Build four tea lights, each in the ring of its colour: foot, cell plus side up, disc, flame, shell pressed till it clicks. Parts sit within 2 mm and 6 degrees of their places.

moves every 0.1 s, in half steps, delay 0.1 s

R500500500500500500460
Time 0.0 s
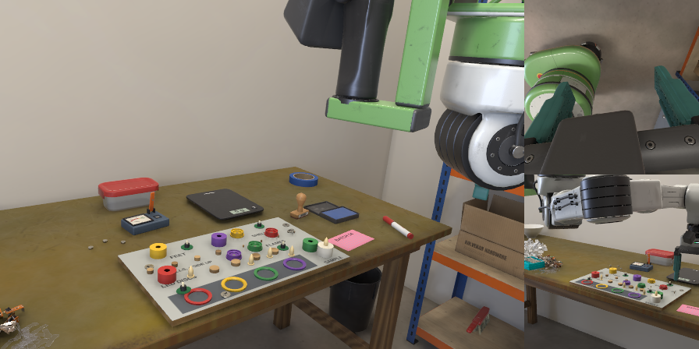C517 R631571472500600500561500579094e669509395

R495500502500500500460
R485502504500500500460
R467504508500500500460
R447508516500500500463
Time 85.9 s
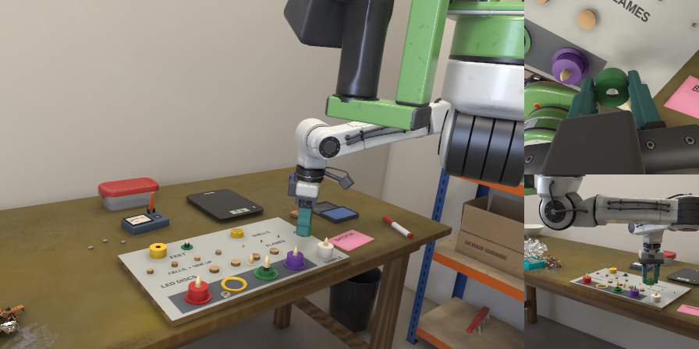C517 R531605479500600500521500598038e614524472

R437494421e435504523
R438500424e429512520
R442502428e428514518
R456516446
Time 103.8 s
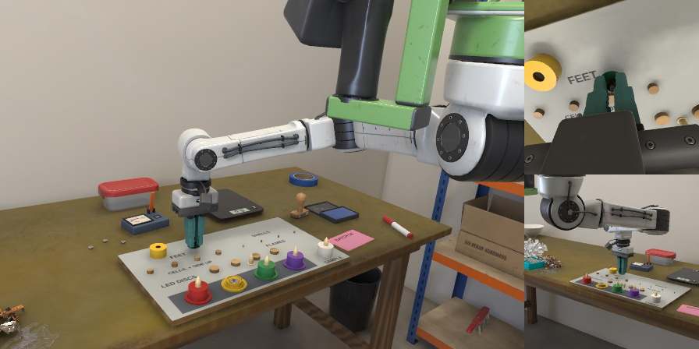C517 R469615471500600500584500554011e552540475

R571492413e555498512
R572498411e552506508
R568504414e540510505
R563510420e535516502
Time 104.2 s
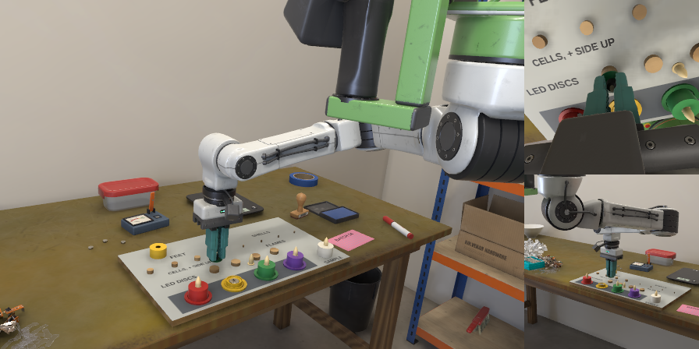C517 R484613452500600501584500554011e564539478

R548512441e524512501
R531510464
R514506482
R505502494
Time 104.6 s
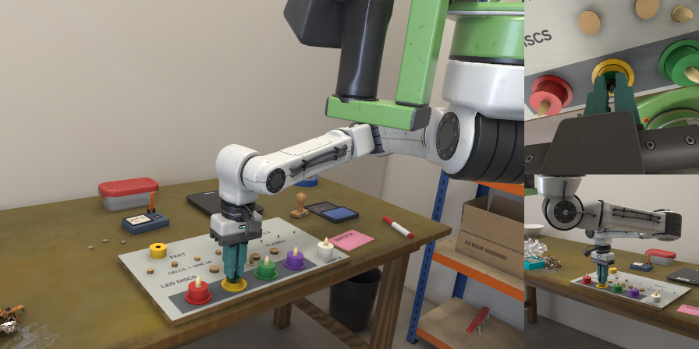C517 R493615441500600500584500554011e569541478

hold
hold
R500504500
R500508500
R500508500
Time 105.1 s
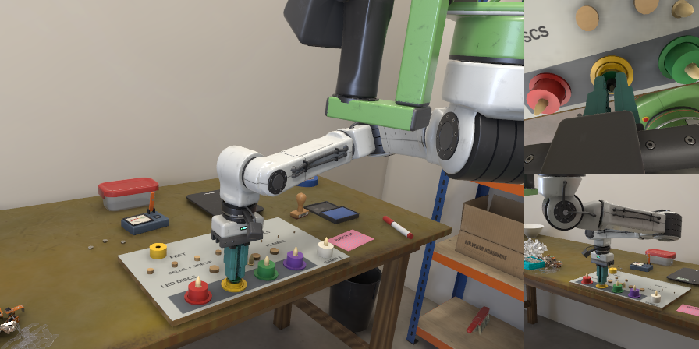C517 R493616441500600500584500554011e570542478

R500506500500500500506
hold
hold
hold
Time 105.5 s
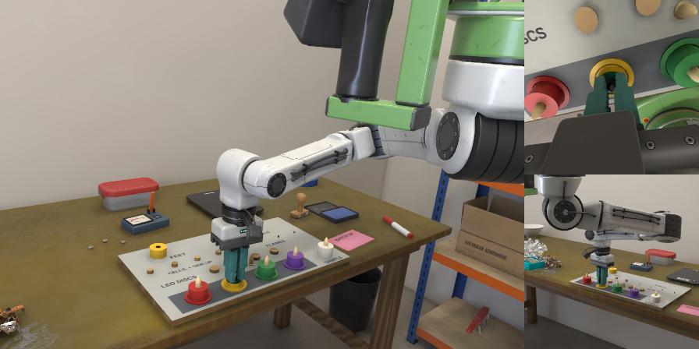C517 R493617441500600500584500554011e570543478

R500498500
R500486500
R502474501500500500506
R505468512
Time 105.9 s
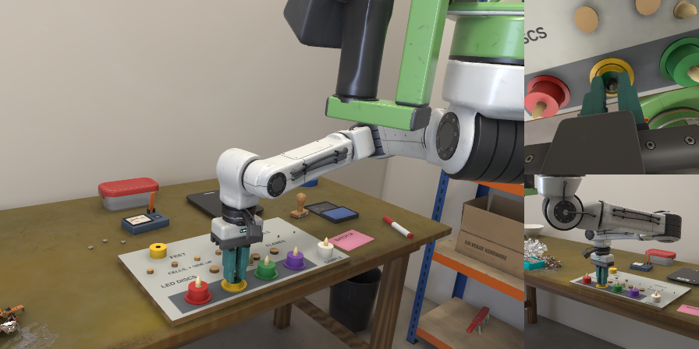C517 R493616441500600500584500554017e570542478

R509470527
R518482549
R524494568e547482504
R528504577e548484502
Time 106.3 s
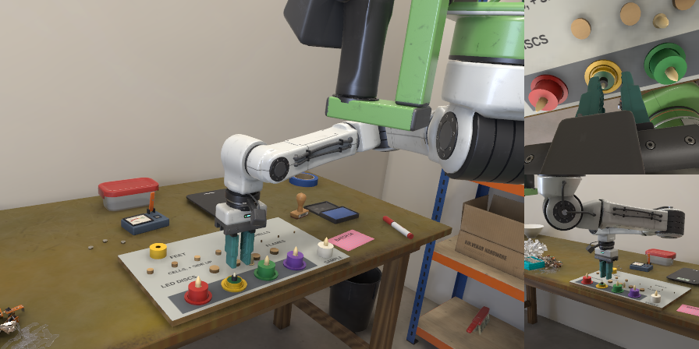C517 R496611447500600500584500554023e574538479

R527508574e545490500
R520512557
R513510536
R505506516
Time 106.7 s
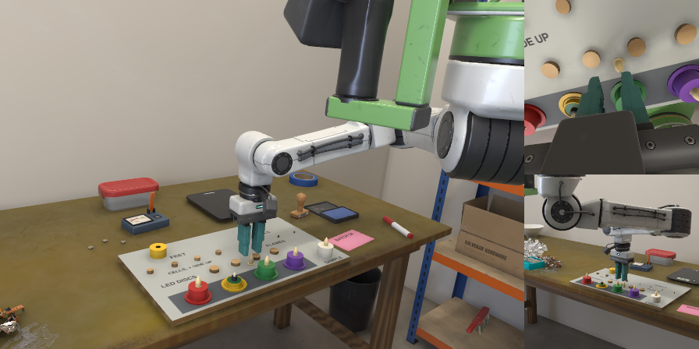C517 R501612462500600500584500554023e584536479

hold
R500500500
hold
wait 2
R500518500
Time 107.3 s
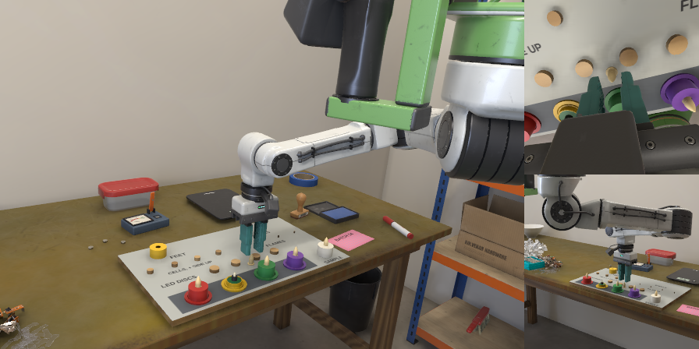C517 R502613464500600500584500554023e585537479

R501534498
R501528498
R500512500
hold
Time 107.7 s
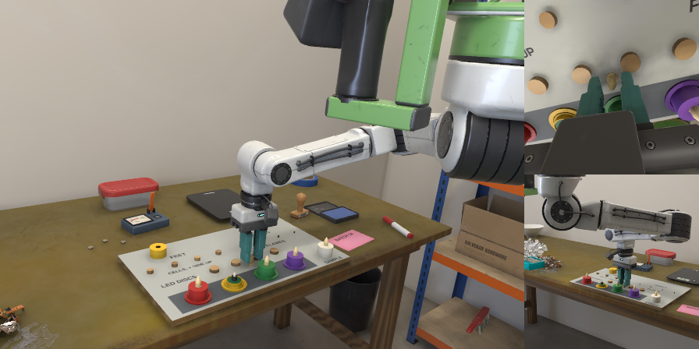C517 R502618464500600500584500554023e584540478

hold
R500498500500500500485
hold
hold
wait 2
